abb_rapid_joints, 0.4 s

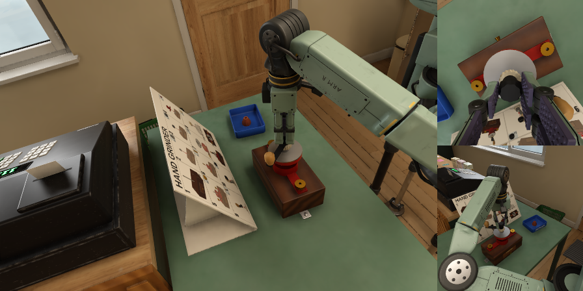R joints -38 111 60 103 60 112 143, 609 -133 206, 0 0 -100, 64 77 0, 28. Torso joints 556. Base. Camera 915 273 672, -23 -69 -69, -87 46 -17
MoveAbsJ [-37.9,110.9,59.7,103.2,60.5,112.1,142.7], vmax, fine, tool0;
g_MoveTo 27.7;
Set_torso [555.9];
Set_base [0.0,0.0,0.0];

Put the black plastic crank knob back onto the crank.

MoveAbsJ [-37.8,110.6,59.6,103.3,60.7,112.2,154.6], vmax, fine, tool0;
g_MoveTo 0.4;
